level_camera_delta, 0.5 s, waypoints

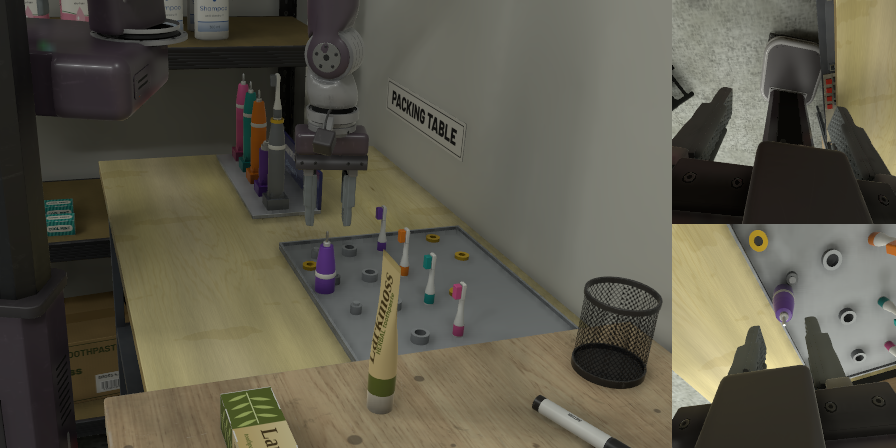R 9 425 1036, 0 100 0, 100 0 8, 40. L -539 222 1411, 0 100 0, 100 0 -5, 94. Base. Camera 549, 2 39 92, 100 -5 0

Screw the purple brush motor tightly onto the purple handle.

R499567502 L501500500 B500500500
